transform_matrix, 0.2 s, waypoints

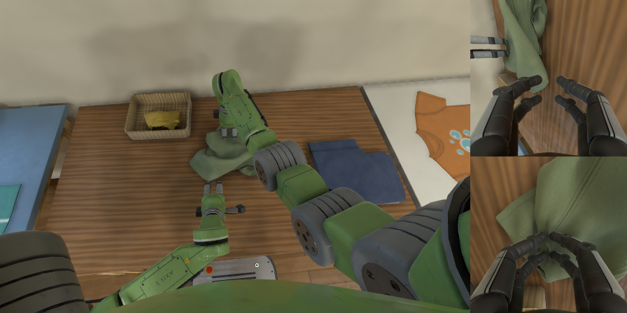R 598 -28 58, 0 0 -100, -100 5 0, 3, tips 18 -10 147, 18 9 147, -18 9 147, -18 -9 147. L 353 39 76, 71 -2 -70, -70 1 -71, 21, tips 18 19 146, 18 -18 146, -18 -19 146, -18 19 147. Base. Head -5 62. Camera 97 -5 806, 47 -4 -88, -9 -100 0
right matrix: -0.053 -0.999 0.000 0.598 -0.999 0.053 -0.001 -0.028 0.001 0.000 -1.000 0.058; gripper: 0.003; thumb: 0.018 -0.010 0.147; index: 0.018 0.009 0.147; middle: -0.018 0.009 0.147; ring: -0.018 -0.009 0.147
left matrix: -0.019 -0.704 0.710 0.353 -1.000 0.011 -0.016 0.039 0.003 -0.710 -0.704 0.076; gripper: 0.021; thumb: 0.018 0.019 0.146; index: 0.018 -0.018 0.146; middle: -0.018 -0.019 0.146; ring: -0.018 0.019 0.147
base: 0.000 0.000 0.000
head: -0.088 1.082

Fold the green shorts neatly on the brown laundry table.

right matrix: -0.053 -0.999 -0.001 0.597 -0.999 0.053 -0.001 -0.027 0.001 0.001 -1.000 0.057; gripper: 0.000; thumb: 0.018 -0.004 0.147; index: 0.018 0.003 0.147; middle: -0.018 0.003 0.147; ring: -0.018 -0.003 0.147
left matrix: -0.019 -0.704 0.710 0.353 -1.000 0.011 -0.016 0.039 0.003 -0.710 -0.705 0.076; gripper: 0.022; index: 0.018 -0.019 0.147
